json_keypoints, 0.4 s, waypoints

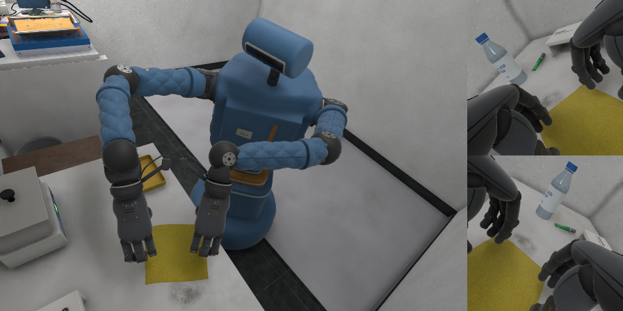R 731 -226 905, -2 11 -99, 90 43 3, 33, tips 17 22 124, 26 71 125, 6 72 125, -15 72 121. L 694 -111 907, 4 -9 -100, -99 -17 -3, 32, tips 17 -23 124, 26 -71 125, 6 -71 125, -15 -71 121. Camera 987 -76 1504, -71 0 -70, -16 97 17
{"right": {"points": [733.0, -238.7, 1023.9, 707.0, -237.1, 903.8, 754.9, -214.5, 905.4], "thumb": [16.9, 21.9, 123.7], "index": [25.7, 71.1, 124.7], "middle": [5.6, 71.7, 124.6], "ring": [-14.8, 71.5, 121.2]}, "left": {"points": [688.9, -100.3, 1026.6, 668.3, -115.0, 906.4, 719.8, -106.3, 907.9], "thumb": [17.0, -22.6, 123.6], "index": [25.7, -71.1, 124.6], "middle": [5.6, -71.4, 124.8], "ring": [-14.8, -71.4, 121.1]}}

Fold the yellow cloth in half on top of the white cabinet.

{"right": {"points": [731.9, -239.3, 1023.7, 706.7, -238.3, 903.4, 754.2, -215.2, 905.2], "thumb": [16.7, 21.4, 123.5], "index": [25.7, 70.3, 124.9], "middle": [5.6, 71.8, 124.6], "ring": [-15.0, 71.4, 121.2]}, "left": {"points": [689.3, -101.1, 1024.6, 669.2, -116.4, 904.4, 721.1, -107.6, 906.1], "thumb": [17.1, -22.8, 123.6], "index": [25.7, -71.3, 124.6], "middle": [5.6, -71.6, 124.8], "ring": [-15.1, -71.3, 121.2]}}
